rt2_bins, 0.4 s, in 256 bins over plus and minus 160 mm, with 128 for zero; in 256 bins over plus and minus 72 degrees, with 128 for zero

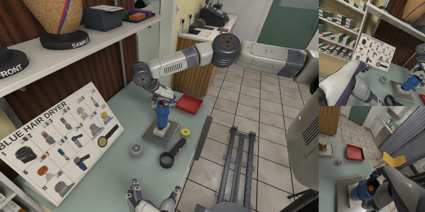R 600 -95 186, 0 0 -100, -68 -74 0, 70, tips 15 4 125, 24 89 125, 6 89 126, -10 40 66, -21 39 60. L 449 275 233, 30 -82 -49, -94 -34 0, 96, tips 15 12 123, 21 -106 124, 4 -106 125, -13 -107 122, -28 -104 102. Base. Camera 364 458 688, 32 -70 -64, -90 -44 3

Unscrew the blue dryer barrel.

0 128 128 128 128 128 128 152 128 134 128 128 116 128 128 117 128 128 128 128 128 128 128 128 128 128 128 128 128 0 128 128 128 128 128 128 128 128 128 128 128 128 128 128 128 128 128 128
